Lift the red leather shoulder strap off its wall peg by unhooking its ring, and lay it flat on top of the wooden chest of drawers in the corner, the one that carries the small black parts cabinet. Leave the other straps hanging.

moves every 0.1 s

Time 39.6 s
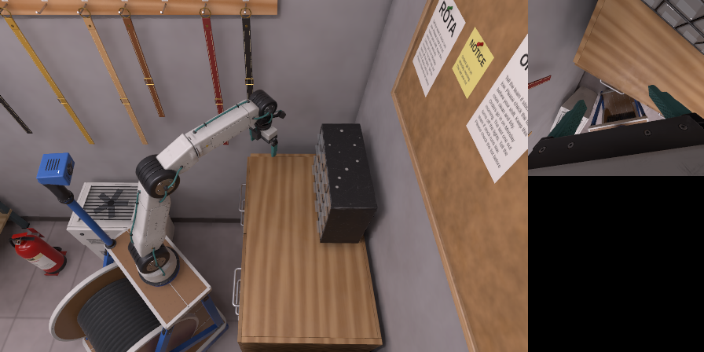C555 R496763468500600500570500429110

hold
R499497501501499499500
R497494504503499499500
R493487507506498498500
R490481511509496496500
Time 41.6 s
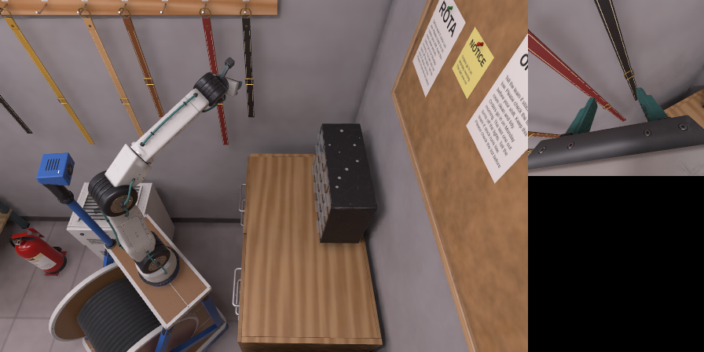C555 R464702501516550585595515474062

R481464517516493493500
R481463518516493493500
R480463517517493493500
R481463517517493493500
R480462515516493493500
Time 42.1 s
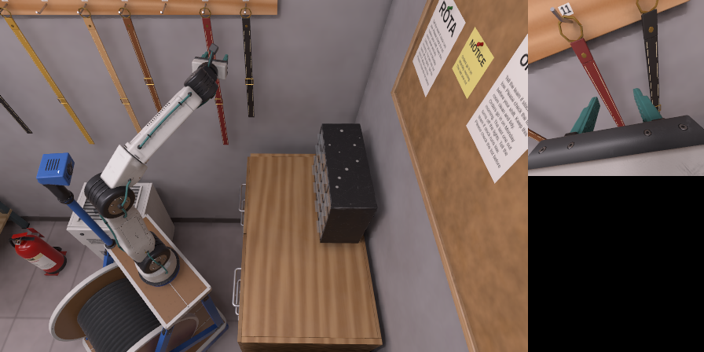C555 R453682510508521598599508490060

R482466515515494493500
R484470513514495494500
R487477510511496496500
R492485506507497497500
R496492503504498498500
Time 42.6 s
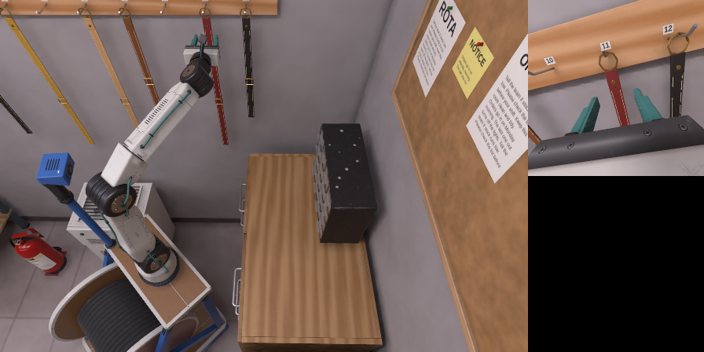C555 R447669515501501600600500499060

hold
R499499500
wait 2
R500499503
R500497509
R500495517
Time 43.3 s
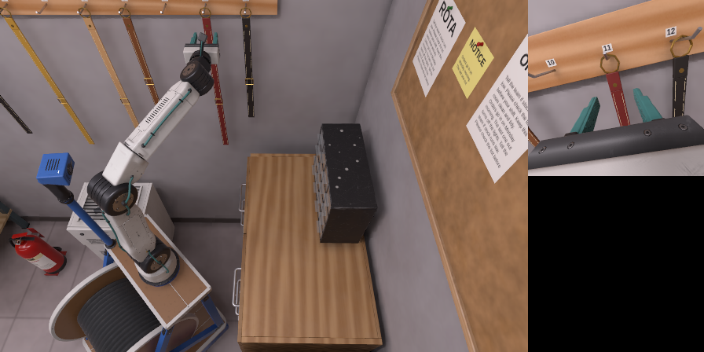C555 R446668517501500600600500499060

R500494524
R500495525
R500497523500500500460
R500498517500500500460
R500499512500500500460
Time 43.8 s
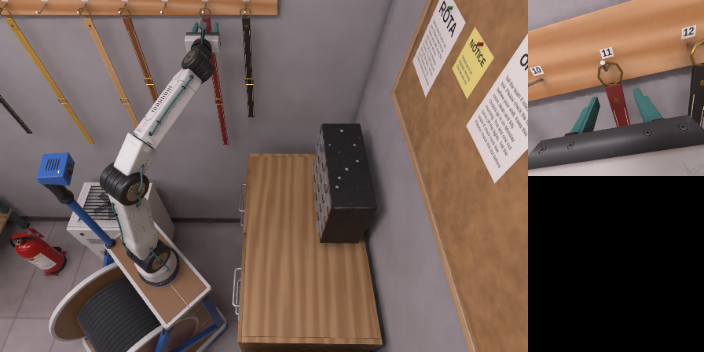C555 R446666529501501600600500499060

R500499506
R500500502501500500460
R500500500500500500472
hold
hold
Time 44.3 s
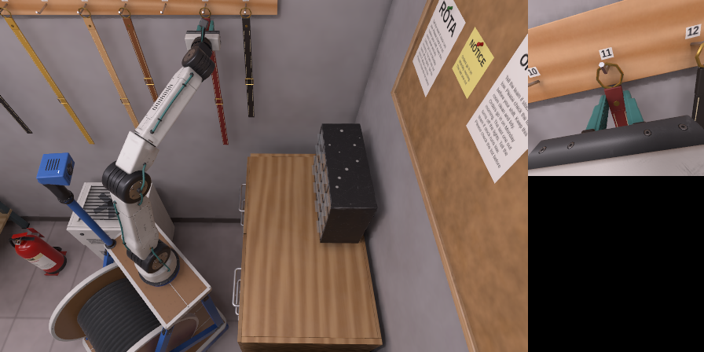C555 R446665531501500600600500499027

hold
R500498499
R500495497
R499491494
R499489489
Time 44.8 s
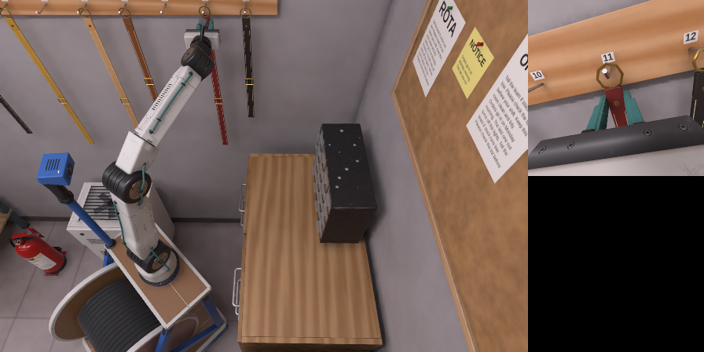C555 R446663529501501600600500499027

R500490483501500500500
R500493477
R499495473
R499496472
R499498479
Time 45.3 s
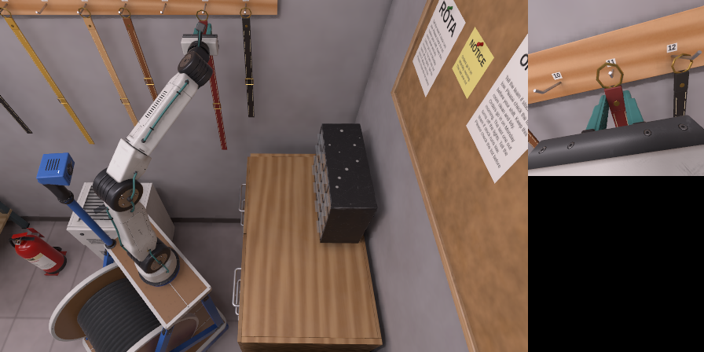C555 R446660516501500600600500499027

R499498486
R500499493
hold
hold
hold
R500499496498500500500
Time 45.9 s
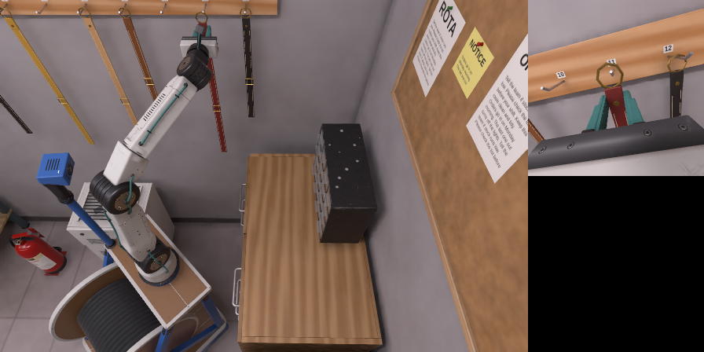C555 R446660513501500600600500499027

R500499492495500500500
R502498485492500500500
R506499479488500500500
R512500474485500500500
R518504473483500500500
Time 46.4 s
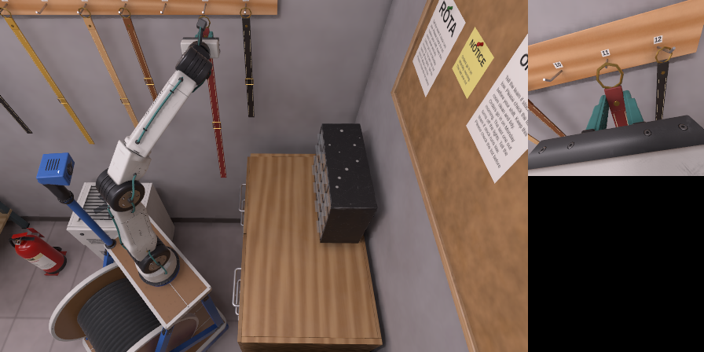C555 R450660502501523597600500499027

R524512474483500500500
R529520476483500500500
R533528479484499501500
R534534482485499501500
R534540485485500500500
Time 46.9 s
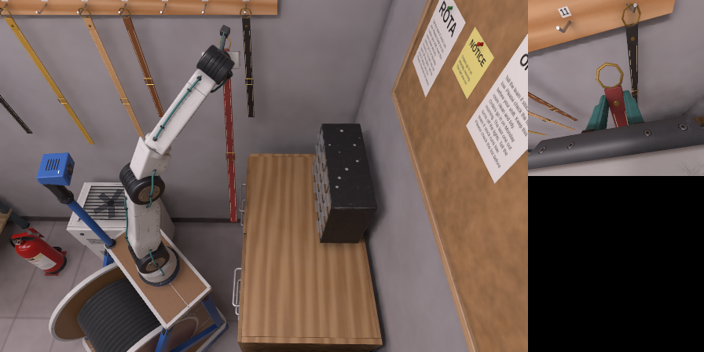C555 R467674490501552585600500500027

R533543487486500500500
R532545490487500501500
R531545491487500501500
R530545492488500500500
R530546493488501500500
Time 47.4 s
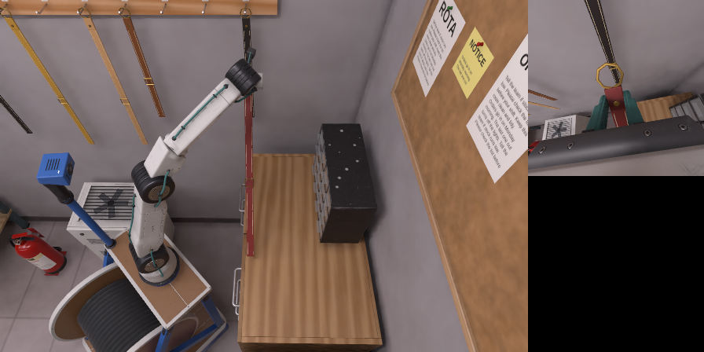C555 R484699485500570571600499500027

R528547494488501501500
R527548496489500501500
R525547495489500500500
R524548496489500500500
R523549497489500500500
